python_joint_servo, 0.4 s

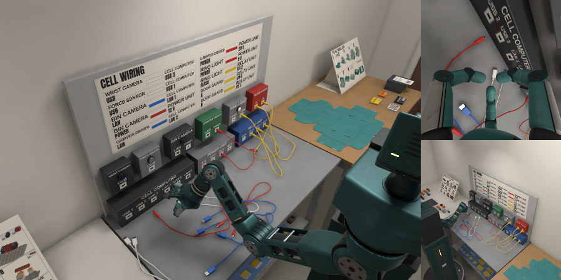R joints 91 43 89 37 -110 69, 128 -599 97, -1 -64 -77, -88 -36 31, 22, tips 0 -19 136, 17 10 137, -17 10 136. Torso joints 535. Base. Camera 592 12 976, -57 -55 -61, -70 71 1
arm.servo_j([1.595, 0.758, 1.551, 0.646, -1.926, 1.196])
arm.gripper.move(0.022)
arm.move_thumb(0.000, -0.019, 0.136)
arm.move_index(0.017, 0.010, 0.137)
arm.move_middle(-0.017, 0.010, 0.136)
torso.move(0.535)
base.move(0.000, 0.000, 0.000)

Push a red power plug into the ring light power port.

arm.servo_j([1.467, 0.886, 1.138, 0.557, -1.704, 1.186])
arm.move_index(0.016, 0.010, 0.137)
arm.move_middle(-0.017, 0.009, 0.136)
